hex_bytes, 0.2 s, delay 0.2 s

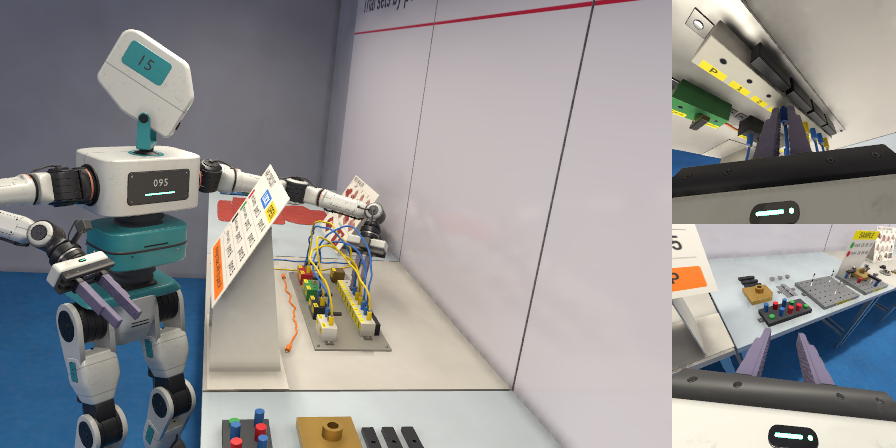R -378 546 1148, 80 47 -38, -43 0 -90, 44. L 140 677 1808, -17 84 -52, 95 -1 -32, 13. Base. Camera 752, 3 25 97, 99 -11 0

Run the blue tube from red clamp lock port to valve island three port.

800800800800800800A8E79E7FF779800800800FFF800800800
